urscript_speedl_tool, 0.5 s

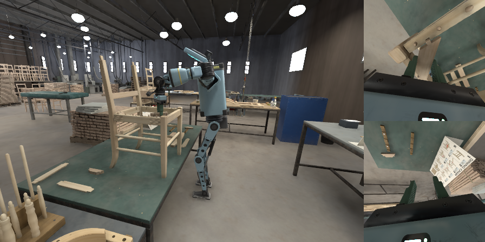R -181 175 2001, -8 86 50, -99 1 -17, 43. L -142 222 1086, 1 100 0, -49 0 87, 34. Base. Camera 1253, 1 24 97, 100 -2 0

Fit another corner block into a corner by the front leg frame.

speedl(in_tool([0.000, 0.000, 0.000, 0.00, 0.00, 0.00]), a=5) # right
rq_move(155) # right
speedl(in_tool([0.000, -0.001, 0.016, 0.00, 0.00, 0.00]), a=5) # left
rq_move(199) # left
set_base([0.000, 0.000, 0.000])
